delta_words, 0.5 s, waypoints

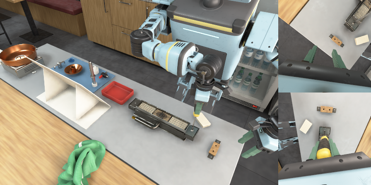R 237 601 567, 1 100 0, -29 1 -96, 29. L 382 649 410, -37 93 6, 15 -1 99, 51. Base. Camera 802, -1 67 74, 100 1 0

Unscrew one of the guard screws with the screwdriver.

R down 8 ccw 7 close 29 L right 0 B500500500
